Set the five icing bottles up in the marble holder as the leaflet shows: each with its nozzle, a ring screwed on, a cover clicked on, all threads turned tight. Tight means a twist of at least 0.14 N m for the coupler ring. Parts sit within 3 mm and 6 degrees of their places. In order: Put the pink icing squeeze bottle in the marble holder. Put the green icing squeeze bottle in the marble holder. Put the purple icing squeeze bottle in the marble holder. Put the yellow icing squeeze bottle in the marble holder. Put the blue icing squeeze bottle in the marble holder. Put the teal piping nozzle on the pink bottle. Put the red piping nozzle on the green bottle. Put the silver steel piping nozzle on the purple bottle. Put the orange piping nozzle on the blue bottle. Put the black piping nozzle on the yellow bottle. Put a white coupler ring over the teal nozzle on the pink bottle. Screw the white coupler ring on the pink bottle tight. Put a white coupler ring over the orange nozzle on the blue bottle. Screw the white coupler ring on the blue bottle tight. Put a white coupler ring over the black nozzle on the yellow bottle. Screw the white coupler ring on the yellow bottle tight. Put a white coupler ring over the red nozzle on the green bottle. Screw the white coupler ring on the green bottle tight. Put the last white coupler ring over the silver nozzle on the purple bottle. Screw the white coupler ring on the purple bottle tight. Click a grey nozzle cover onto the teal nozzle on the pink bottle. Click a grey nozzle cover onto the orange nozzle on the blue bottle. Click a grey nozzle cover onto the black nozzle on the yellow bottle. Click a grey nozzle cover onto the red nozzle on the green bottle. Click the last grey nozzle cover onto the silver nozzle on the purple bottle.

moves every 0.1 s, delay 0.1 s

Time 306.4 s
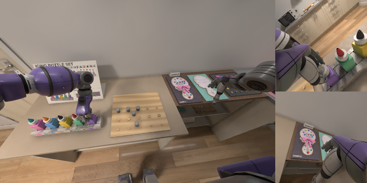C548 R599591330500600500535500594096t515488623i521606624m504606625r487607622e625534240 L429622315500600500504500600027t514476624i524433625m506434626r490457556e402540285

L500500500500465500500t501501500i500498500m500498500e488502489
L499501500500451500500t501502500i500497500m500498500
L499500499500445500500t501505500i500494500m500493500r500501502e475501474
L499500499500442499500t501504500i500496501r500501505
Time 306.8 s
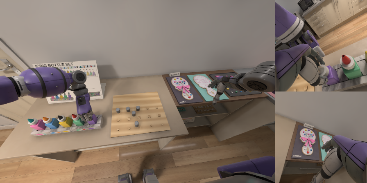C548 R599591330500600500535500594096t515488623i521606624m504606625r487607622e625534240 L429622315500600500460499592031t514478625i524430625m506432626r490457556e397541281

L500499500500443499500t500502500r500501505
L500500500500442499500r500501506e472496459
L500500500501443500500t500499500r500501505
L500499500501444500500r500501504
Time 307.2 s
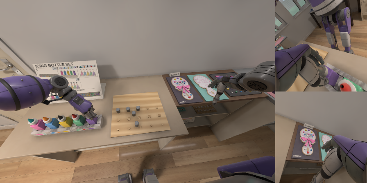C548 R599591330500600500535500594096t515488623i521606624m504606625r487607622e626534240 L429622315499600500405499533040t515481625i524426626m506426626r490459561e386540266

L500500499501449499500e483491463
L500500500501454499500r500500501
L500499500501458499500r500500501e492484481
L501499500501466499500
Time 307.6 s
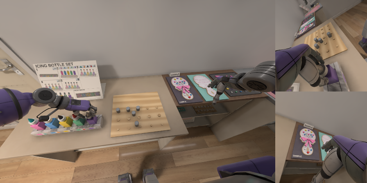C548 R599591330500600500535500594096t515488623i521606624m504606625r487607622e626534240 L428622316499600500408499461039t515480625i524426626m506426626r490460565e379537252

L501499500501473499500e497492492
L502500499500475499500e497502489
L502500499500476500500
L500500499500473500500
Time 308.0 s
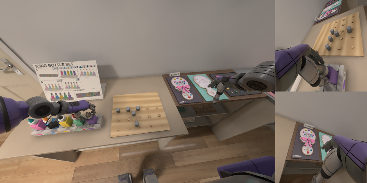C548 R599591330500600500535500594096t515488623i521606624m504606625r487607622e625534240 L429622315500600500433500426039t515480625i524426626m506426626r490460566e377533248

L500500500500470500500
L499500501500467500500
L500500501500464500500
L500500501501455500500
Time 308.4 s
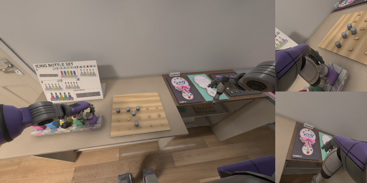C548 R599591330500600500535500594096t515488623i521606624m504606625r487607622e626534240 L429622315500600499468499405039t515480625i524426626m506426626r490460566e376539244

L500499501501447501500
L500499501501443501500
L501500501500443501500e521523543
L501501501499442500500
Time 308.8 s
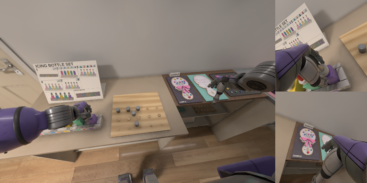C548 R599591330500600500535500594096t515488623i521606624m504606625r487607622e626534240 L429622316500600500537500407039t515480625i524426626m506426626r490460566e380547251

L500500501499443501500
L500500499499443501500e530523536
L501501499499444501500
L501501499499453501500e524514524
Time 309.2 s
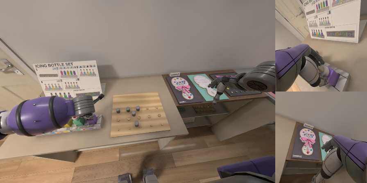C548 R599591330500600500535500594096t515488623i521606624m504606625r487607622e626534240 L429622315501600501593499464039t515480625i524426626m506426626r490460566e391556266

L501501499498465501500e517501519
L500499500499481500500
hold
hold
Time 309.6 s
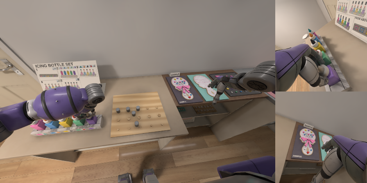C548 R599591330500600500535500594096t515488623i521606624m504606625r487607622e625534240 L429622316500600500599500515039t515480625i524426626m506426626r490460566e398559274

hold
Lt500495500i500506500m500505500
Lt500494500i500507500m500506500
Li500508500m500506500
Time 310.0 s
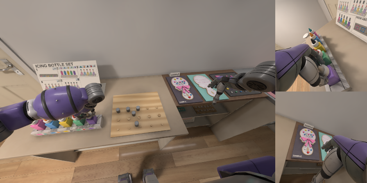C548 R599591330500600500535500594096t515488623i521606624m504606625r487607622e626534240 L429622315500600500599500515034t515478625i524429626m506428626r490460566e398559274

Lt500500499i500508499m500506499
Li500502499m500506499
Lm500506499
Lt500497500i499503500m500501500
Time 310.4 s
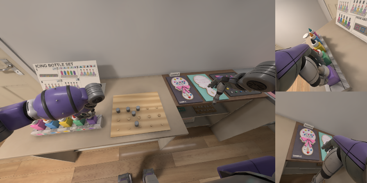C548 R599591330500600500535500594096t515488623i521606624m504606625r487607622e626534240 L429622315500600500599500515029t515479624i524434626m506435625r490460566e398559274

Lt501484497i498510498m500505498r500500498
Lt502474493i498514496m500509495r500500497
Lm500510495
L500500500500503500500t503474492i498515495m500511495r500500497
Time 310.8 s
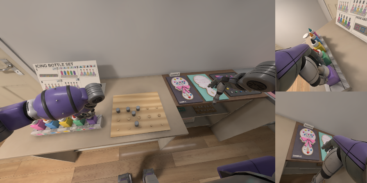C548 R599591330500600500535500594096t515488623i521606624m504606625r487607622e626534240 L429622315500600500599500515026t515477624i524436626m506436625r490460564e398559274

L500500500500513500500r500500497
L500500500500527500500t503474492i497515495m499512496
L500500500500541500500t503473492i497516495r500500497e481484487
L500500500500552500500t503472491m499513495
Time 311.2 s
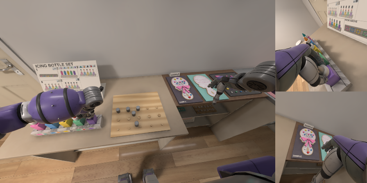C548 R599591330500600500535500594096t515488623i521606624m504606625r487607622e626534240 L429622316500600500599500489025t515476624i524436626m506436625r490460561e396558272

L500501499500556500500t503469489i497518494m500514494r500499497
L501500499500558500500t504466488i497519493m500515493e472477463
L501501499500557499500r500499498
L500501499500557499500i497520493r500499498
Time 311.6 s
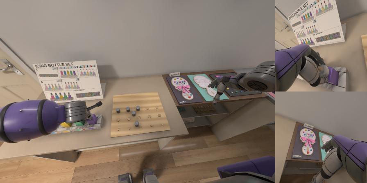C548 R599591330500600500535500594096t515488623i521606624m504606625r487607622e626534240 L429622316499600500562500421025t515476624i524436626m506436625r490459557e385549261

L500501499500558499500
L500501498500555499500e487479470
L500501498500548499500
L499501499499540499500
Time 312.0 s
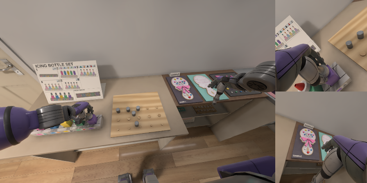C548 R599591330500600500535500594096t515488623i521606624m504606625r487607622e626534240 L429622315499600500486500401024t515476624i525436626m506436625r490458556e377540246

L499501499499535499500
L499501500500529499500e502480513
L499501500500524499500
L499501500499520500500e504484516
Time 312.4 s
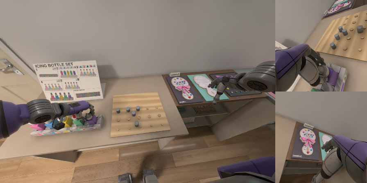C548 R599591330500600500535500594096t515488623i521606624m504606625r487607622e626534240 L429622315500600500443500418024t514476624i525436626m506437625r490458556e377533246

L498501501500519501500
L499501500500520501500e501506503
L499501500499525500500e501518500
L499501499499533500500
